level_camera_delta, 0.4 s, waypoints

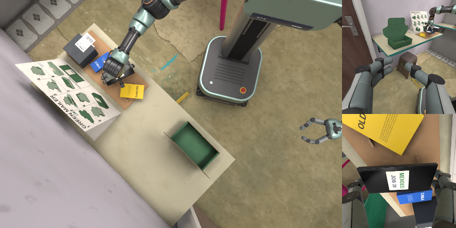R -258 1423 383, -9 98 16, -89 -1 -46, 126, tips 0 -83 141, 12 80 143, -12 79 144. L 587 1276 79, -93 34 -13, -14 0 99, 25, tips 0 22 145, 12 -21 147, -12 -21 147. Base. Camera 2337, 0 99 13, 100 0 0

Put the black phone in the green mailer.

R569483446500450500500t500517507i500487505m500488505 L501500500500500500501t500500500i500500500m500501500 B500500500
